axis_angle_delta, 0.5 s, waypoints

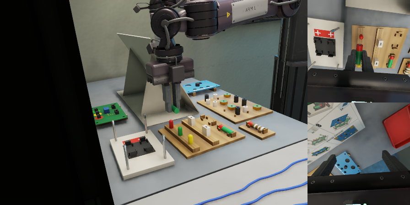R 430 -112 212, 0 0 -100, 0 -100 0, 110. L 363 383 96, 0 -1 -100, -88 -48 0, 13. Base. Camera 334 938 322, 13 -93 -36, -99 -10 -9

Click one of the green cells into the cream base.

right position: -0.1 0.1 0.0; rotation: 0.28 -0.96 0.03 0.1
left position: 9.8 8.0 -0.2; rotation: 0.03 -0.18 -0.98 1.8; gripper: 0.0
base: 0.0 0.0 0.0
